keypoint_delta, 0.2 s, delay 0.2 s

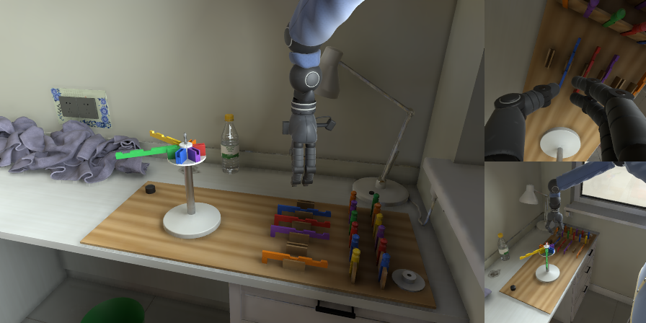R 147 416 820, 0 100 0, 5 1 -100, 17, tips 0 -20 176, 15 19 178, -15 19 178. Base. Camera 558, -1 41 91, 100 1 0

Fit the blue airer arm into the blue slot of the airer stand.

R564563486510501494490501505t500500500i500500500m500499500 B500500500
